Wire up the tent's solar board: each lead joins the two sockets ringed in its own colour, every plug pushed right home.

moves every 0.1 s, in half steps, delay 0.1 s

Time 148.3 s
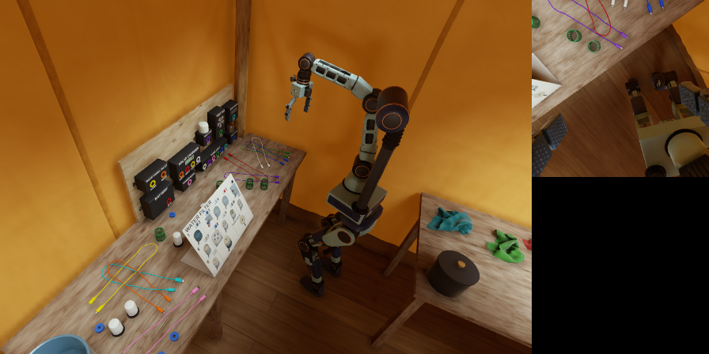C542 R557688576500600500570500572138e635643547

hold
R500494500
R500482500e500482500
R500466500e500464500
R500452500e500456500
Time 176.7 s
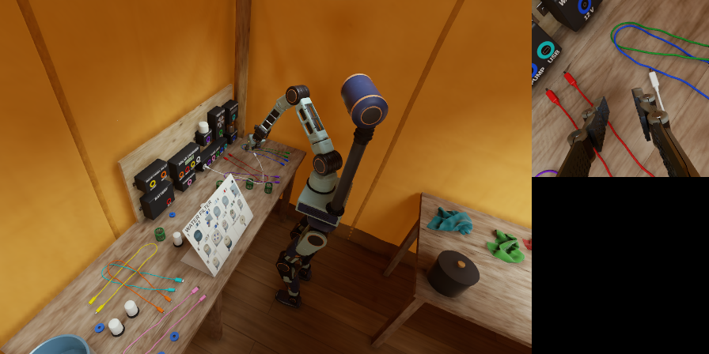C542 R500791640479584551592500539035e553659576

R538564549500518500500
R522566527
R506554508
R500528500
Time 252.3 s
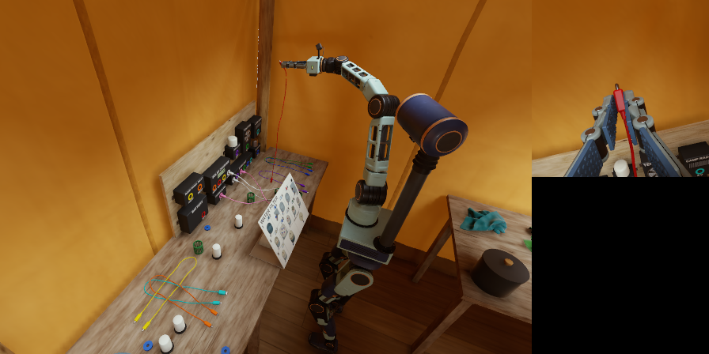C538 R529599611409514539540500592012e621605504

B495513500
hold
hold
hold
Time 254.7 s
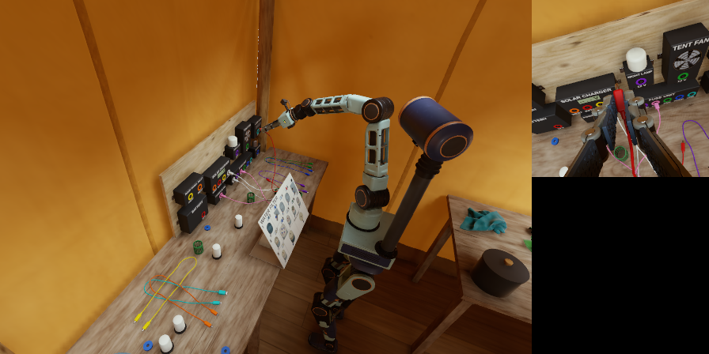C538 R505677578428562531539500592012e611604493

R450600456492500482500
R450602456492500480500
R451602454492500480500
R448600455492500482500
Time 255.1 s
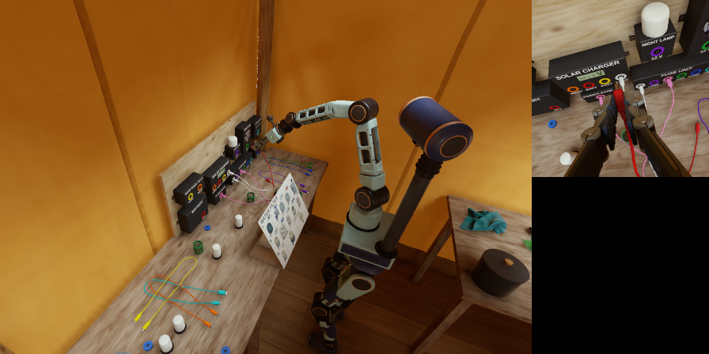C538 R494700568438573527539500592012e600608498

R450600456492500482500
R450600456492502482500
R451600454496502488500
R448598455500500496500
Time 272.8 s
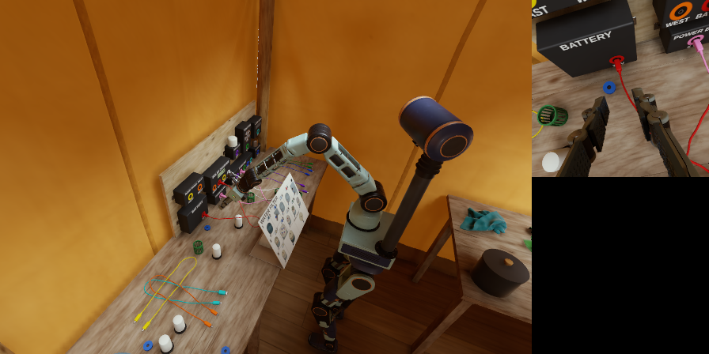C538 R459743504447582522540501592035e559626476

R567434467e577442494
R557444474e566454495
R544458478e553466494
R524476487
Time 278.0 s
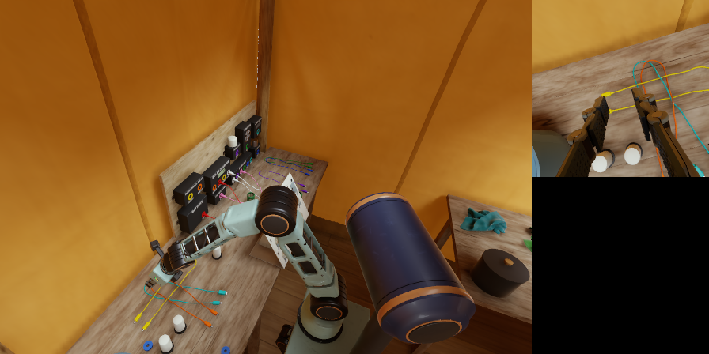C538 R410726385448582523541500591035e512611360

B501511500
B501508500
B501505500
B501503500
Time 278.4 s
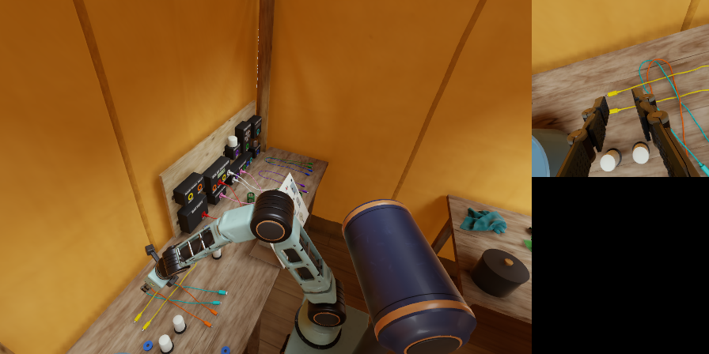C538 R408726381448582523541500591035e509611356

hold
hold
hold
R492526497500484500500
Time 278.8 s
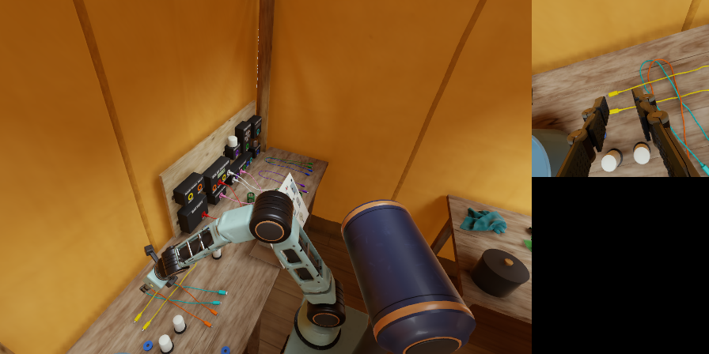C538 R407726381448582523541500591035e509611356

R485554494500466500500
R482568496499452497500
R482568496499444497500
R482560496498442499500e490558643
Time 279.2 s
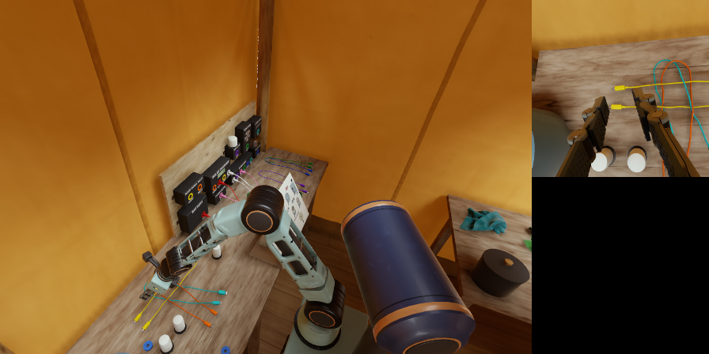C538 R404737380445583509515499599035e504615366

R483556494497440501500e501578658
R484554492499440502500e513606673
R482554496500436500500e521640674
R479554499500434500500
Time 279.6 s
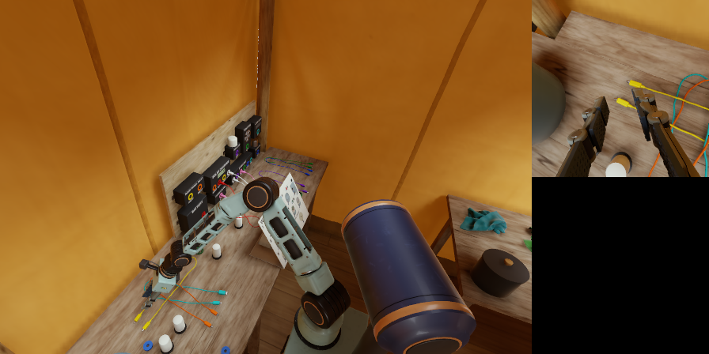C538 R401750378447584485471499596035e503631398

R482558498497434501500
R484562496499434502500
R485568494500432500500
R484576490500436500500
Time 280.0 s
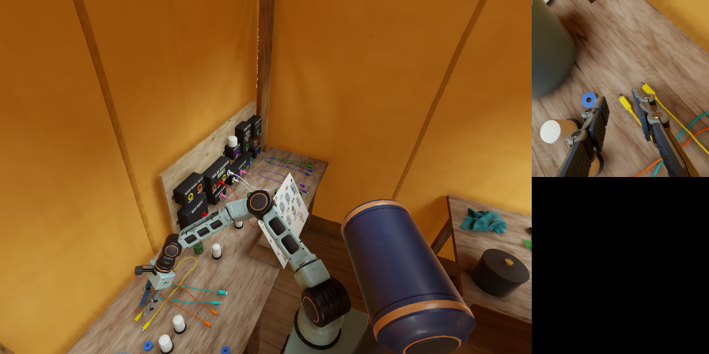C538 R397763378462584461429500570035e504667423

R486584491500444500500
R489578494502460501500
R494564498502482501500
R497540501
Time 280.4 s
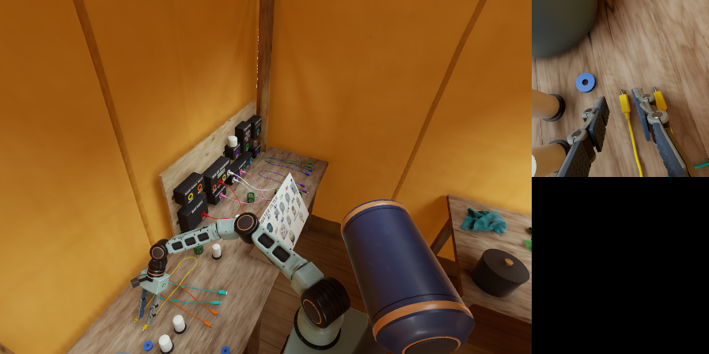C538 R394779376479584449408501540035e493692418

R499516502
hold
hold
hold
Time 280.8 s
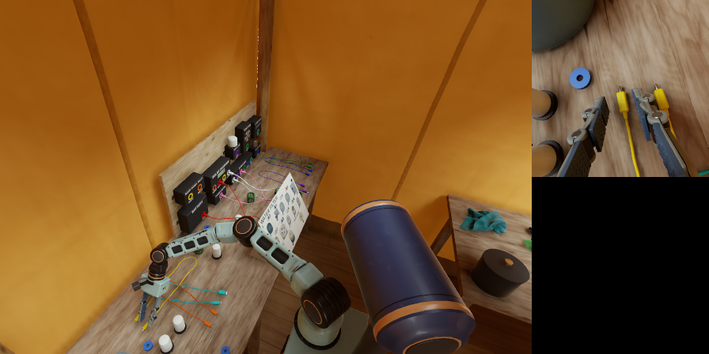C538 R394783376478584450408500540035e492695417

hold
R500500500500500500486
R500504500
R498508499500502500500
R499510497500504500500
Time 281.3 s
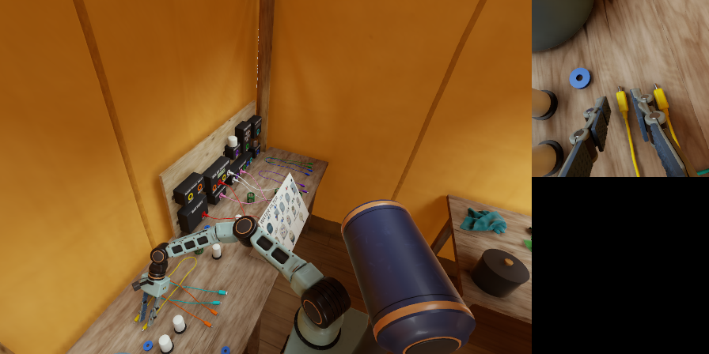C538 R394783376478584450408500540026e492695417

R499510497500504500500
R500510500500504500500
R500510500
R500512500
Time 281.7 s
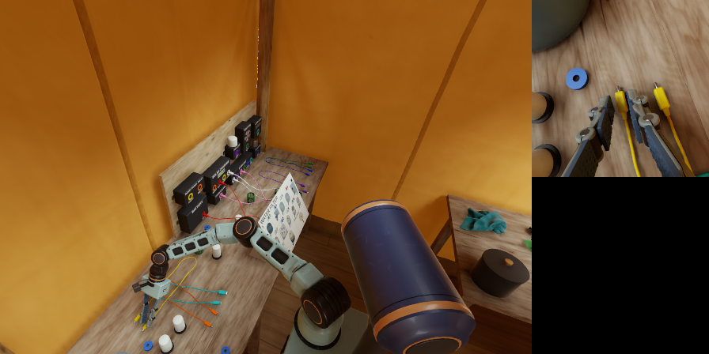C538 R394785376477584451410500543021e492696417

R500512500e500516500
R500512500
R502512501
R500510500
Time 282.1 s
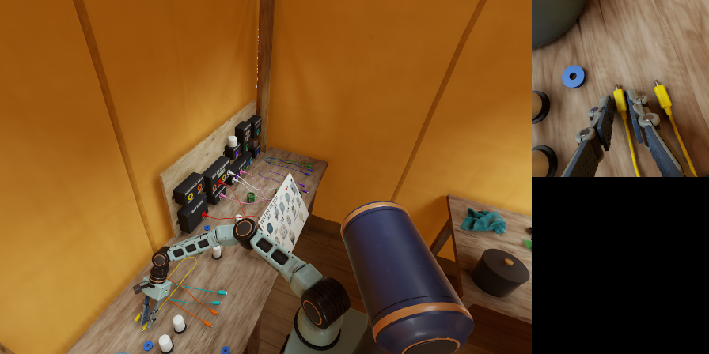C538 R394788376477584451410500543021e492698417

R500510500
R500500500
hold
hold
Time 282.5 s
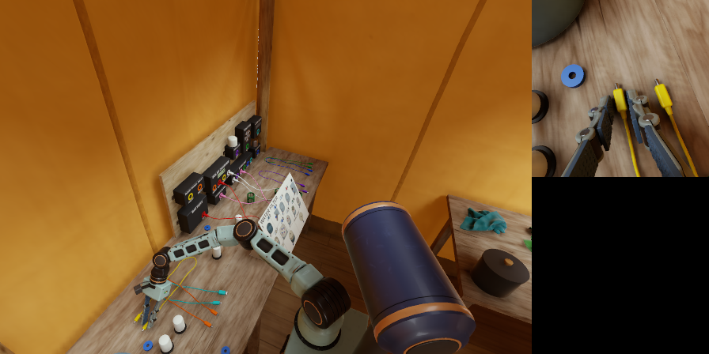C538 R394788376477584451410500543021e492699417

hold
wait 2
R500500500500500500490
R498500499500500500490
R498500499500500500479
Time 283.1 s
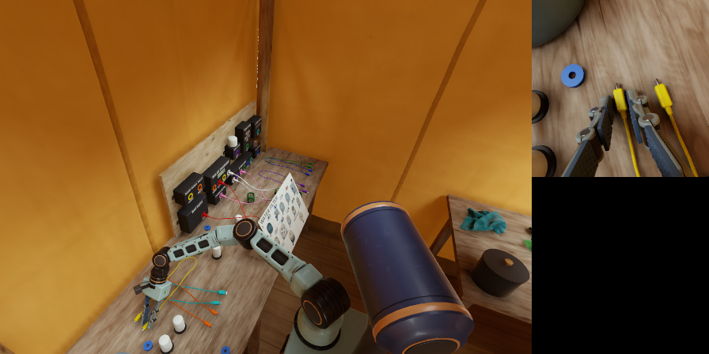C538 R394788376477584451410500543018e492699417

R500500500
hold
hold
hold
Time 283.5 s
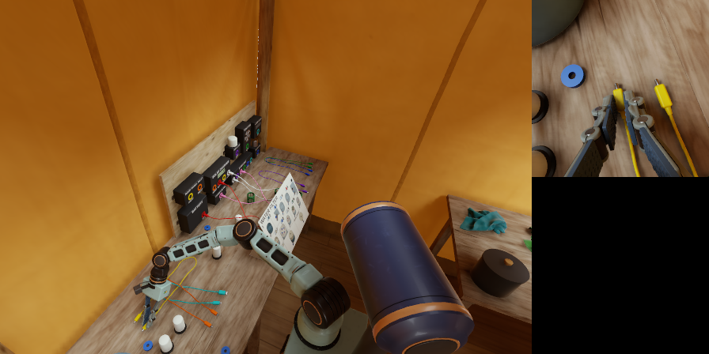C538 R394788376477584451410500543012e492699417

hold
R500478500
R501452503
R506422513500502500500
R512406526500504500500
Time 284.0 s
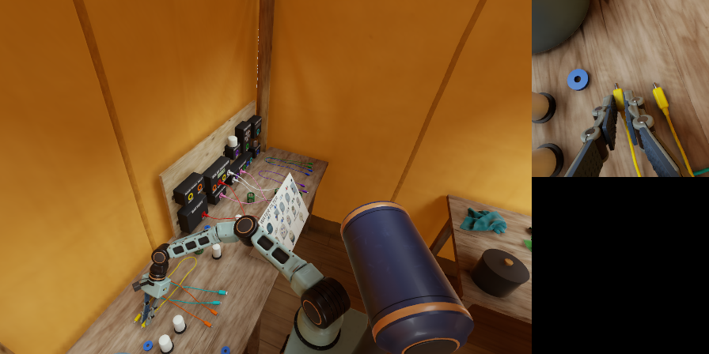C538 R394781376476584451410500543012e493695418

R519398541500506500500e541438528
R525398554498508499500e545446529
R527400561498510499500e550448527
R528400564500510500500
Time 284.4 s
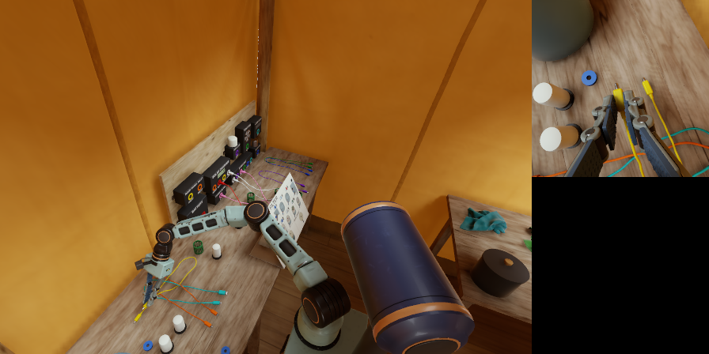C538 R398759386473584453412500548012e501682424

R530400562500512500500
R528400562498514499500
R527398561498514499500
R524398556498514499500
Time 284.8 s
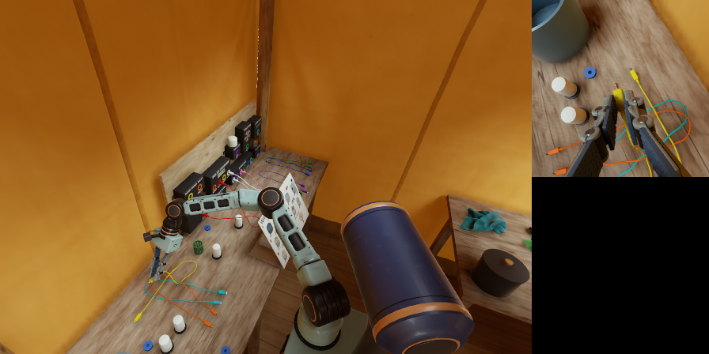C538 R404737400468584455418499557012e513668428

R522394551497514501500e542454501
R520388544494516504500e542462503
R517384536491516507500
R511384528488516510500
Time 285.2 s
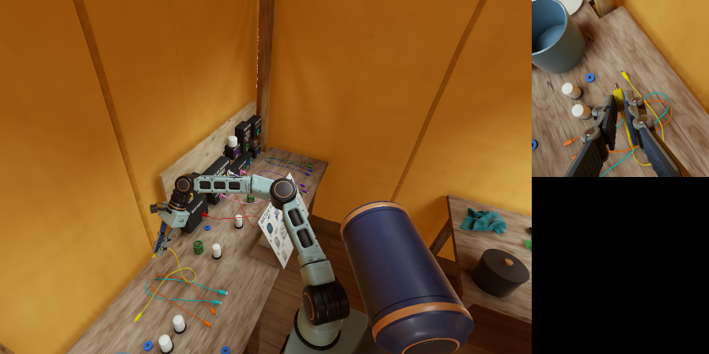C538 R409714410461582457425499566012e523658428

R506380519487516512500
R504380512487516512500
R500380504489516513500e531470492
R498378499488516515500
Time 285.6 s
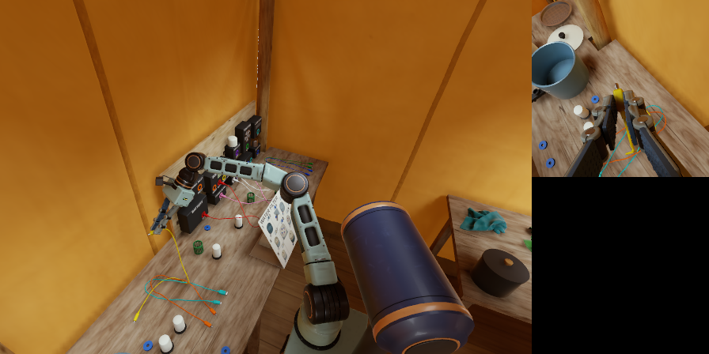C538 R410687414449574455434500575012e531649427

R499378497488516515500
R497378497488516515500
R495376496490516516500
R497378497490514516500
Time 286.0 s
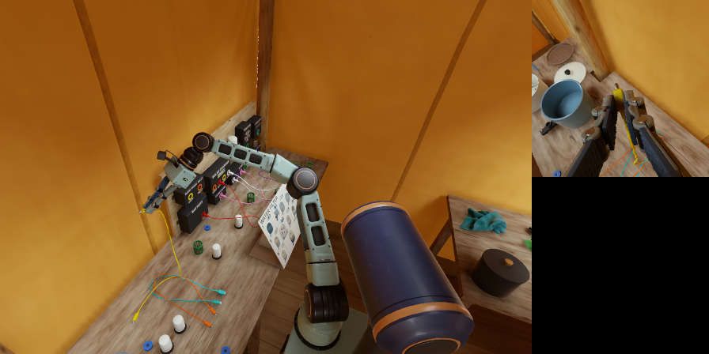C538 R410660413436564457444500583012e537642424

R498380495490514516500e511472483
R497378497492514516500e507474481
R496378499492512516500
R497378497492510516500
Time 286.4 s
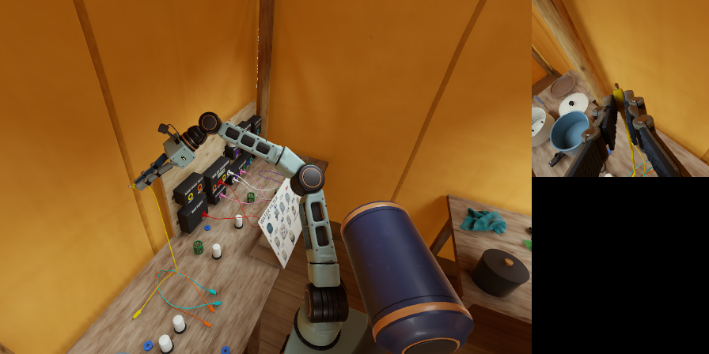C538 R410634412426553460453500588012e539634419

R497388497492510516500
R498400495494508515500
R499418497496506511500
R498442499495504507500
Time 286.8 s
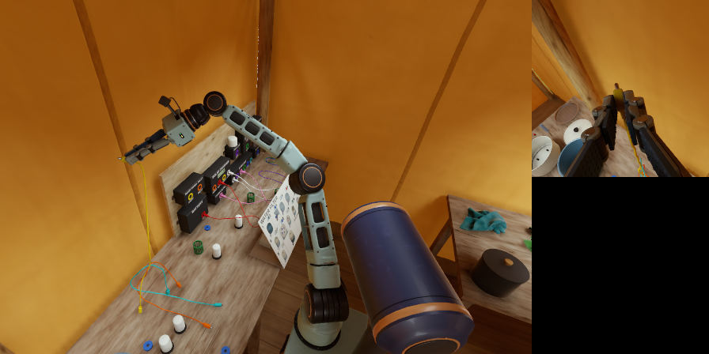C538 R409610411418543463458499591012e537628413

R498470499496502505500
hold
hold
R499500502
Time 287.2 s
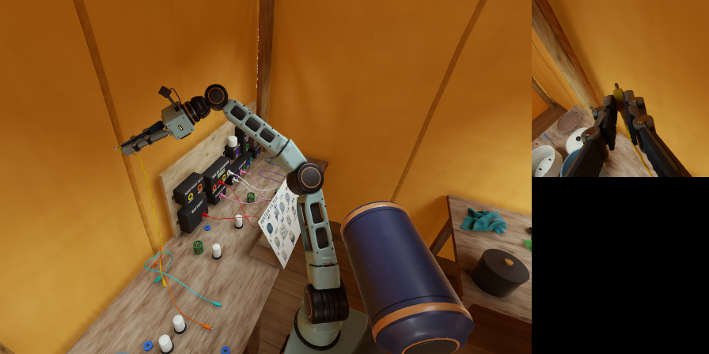C538 R409605411416540463460500591012e535627411

hold
R500500500
hold
hold
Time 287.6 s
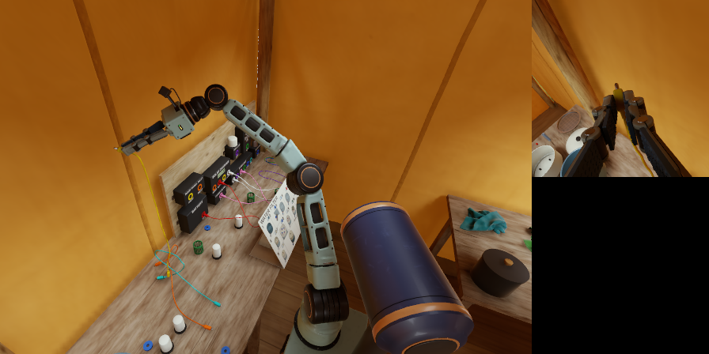C538 R409605411416540463460500591012e535627411

hold
hold
hold
hold
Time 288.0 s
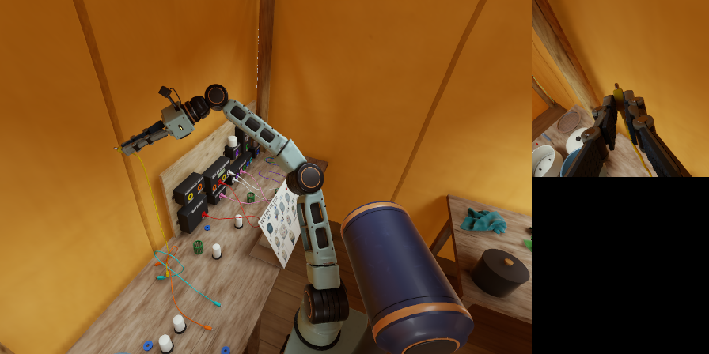C538 R409605411416540463460500591012e535627411

hold
hold
hold
hold
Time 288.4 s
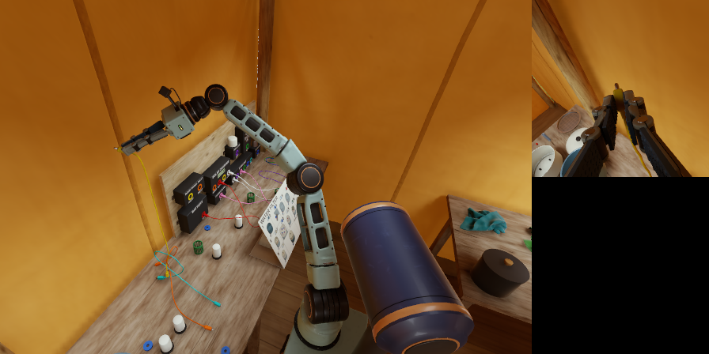C538 R409605411416540463460500591012e535627411

R503496499
R510480497
R520458497
R530440494500500506500
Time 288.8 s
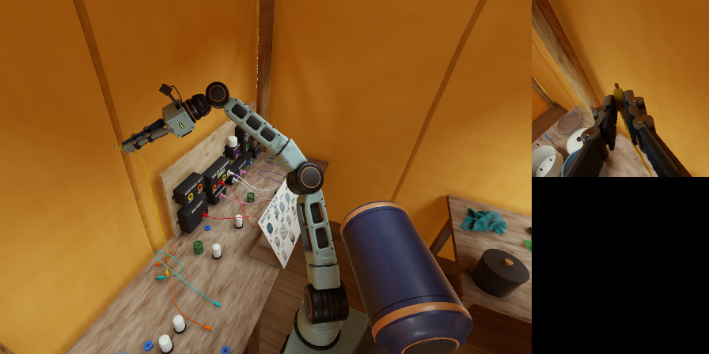C538 R410602411416540463460500591012e535626411

R533428491496500511500
R536424494494500515500
R534424494493500519500e526498505
R534422494490500522500e531502509
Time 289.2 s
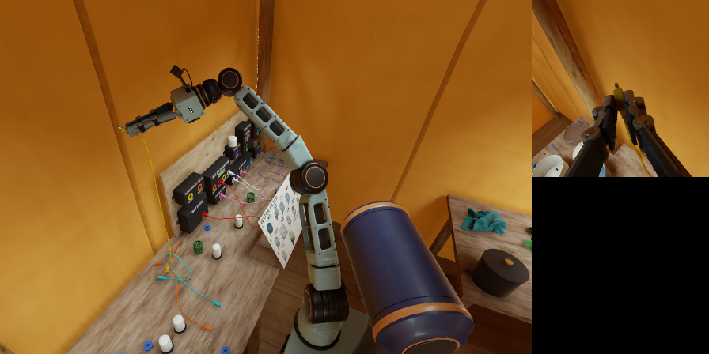C538 R418586410413532462460499592012e537623407

R536422496490500522500
R536424494494500517500
R533428493496500511500
R526442493495498507500
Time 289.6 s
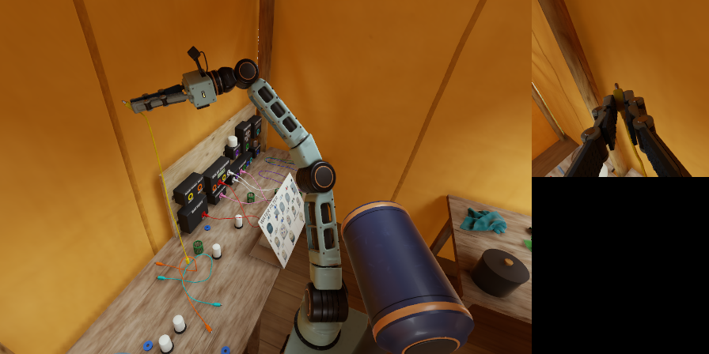C538 R426570408410517461460499592012e542622407

R518456496
R509476499500500500500
hold
hold
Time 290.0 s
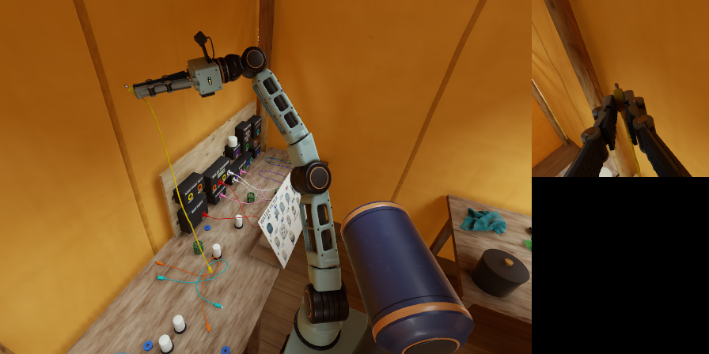C538 R429562408410515460460500592012e537619403

hold
hold
hold
hold
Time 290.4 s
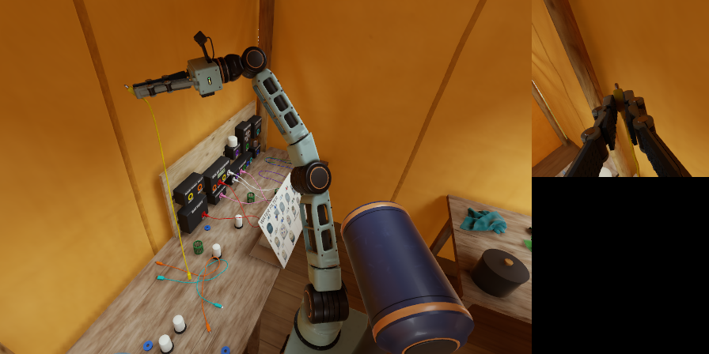C538 R429562408410515460460500592012e538619403

hold
hold
hold
hold
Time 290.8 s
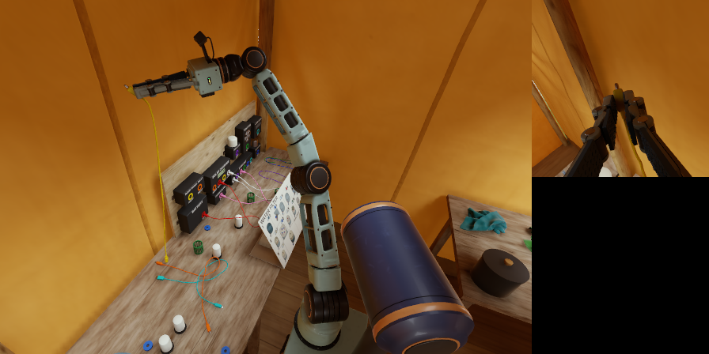C538 R429562408410515460460500592012e538619403

hold
hold
hold
hold
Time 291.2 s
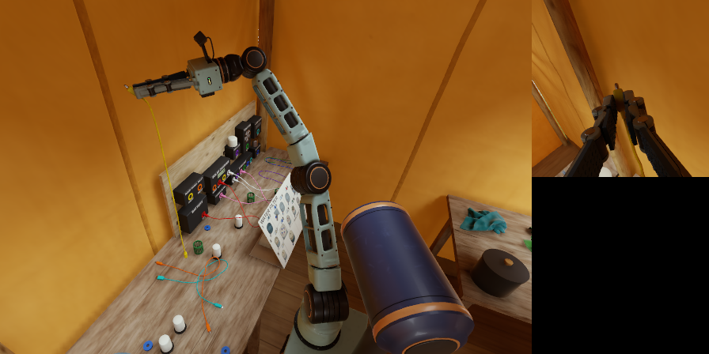C538 R429562408410515460460500592012e538619403

hold
hold
hold
hold
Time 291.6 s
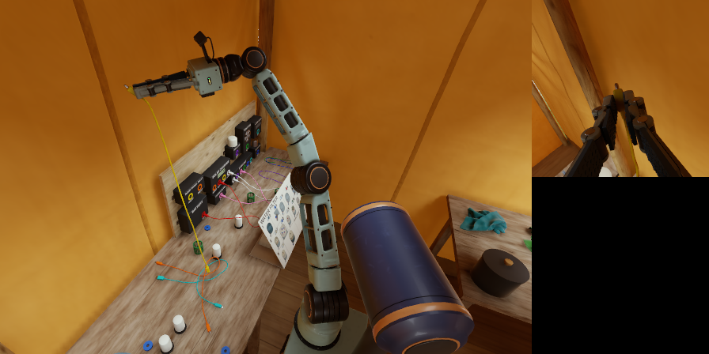C538 R429562408410515460460500592012e538619403

hold
hold
hold
hold
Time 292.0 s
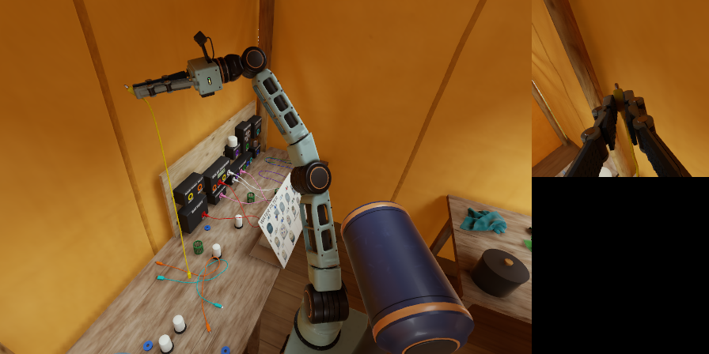C538 R429562408410515460460500592012e538619403

hold
hold
hold
hold
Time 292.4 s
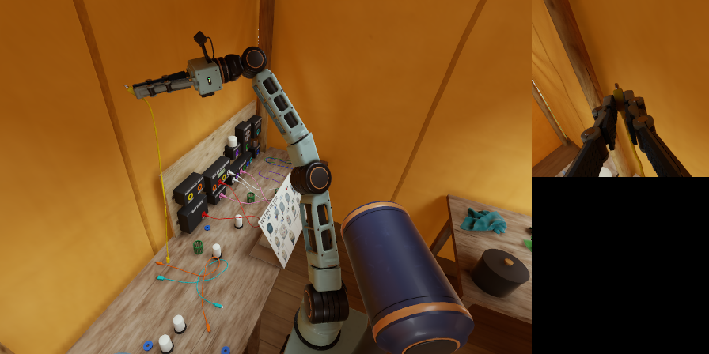C538 R429562408410515460460500592012e538619403

hold
hold
hold
hold
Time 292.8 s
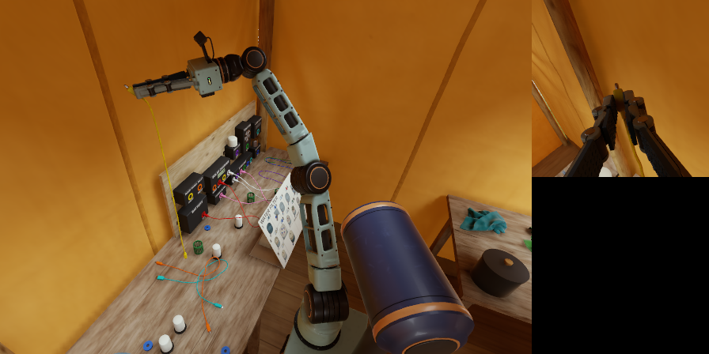C538 R429562408410515460460500592012e538619403

hold
hold
hold
hold
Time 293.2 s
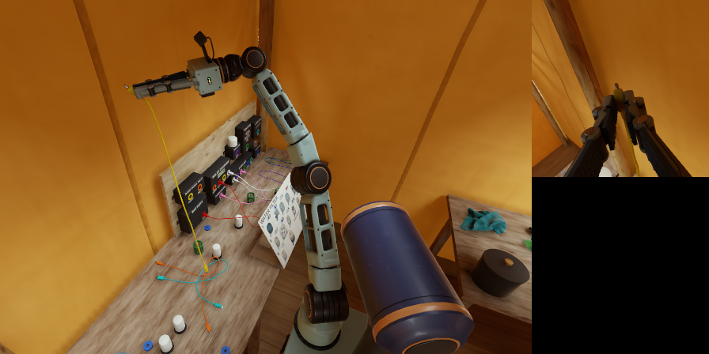C538 R429562408410515460460500592012e538619403

hold
hold
hold
hold
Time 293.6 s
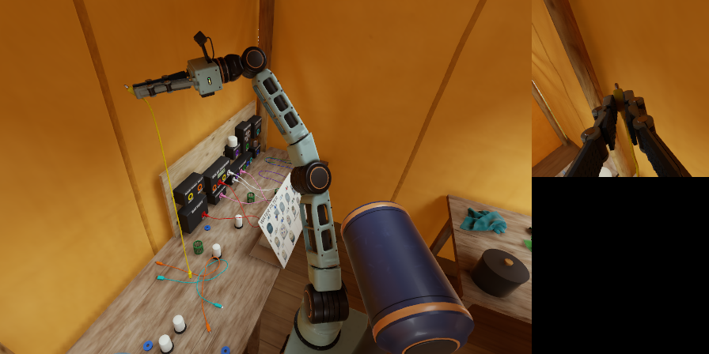C538 R429562408410515460460500592012e538619403

hold
hold
hold
hold
